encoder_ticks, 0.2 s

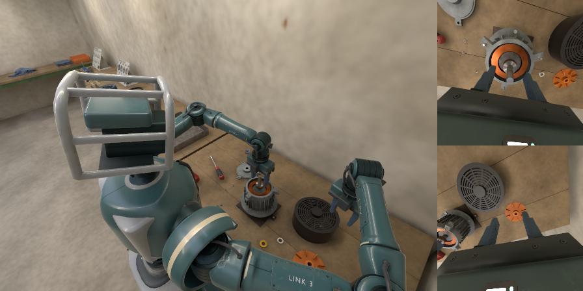R joints 89 63 -81 93 -89 98 -140, 476 -361 253, 0 1 -100, -16 -99 -1, 50. L joints 99 6 -103 85 -80 79 -103, 446 -41 201, 1 0 -100, 1 -100 0, 60. Torso joints 442. Base. Camera -29 -423 869, 46 64 -61, 76 -64 -10
3064,2763,1124,3107,1031,3160,450,50,3179,2118,876,3014,1140,2944,876,60,442,0,0,2048

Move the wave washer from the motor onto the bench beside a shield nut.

3064,2763,1124,3107,1031,3160,450,50,3156,2116,860,3013,1118,2921,880,60,442,0,0,2048
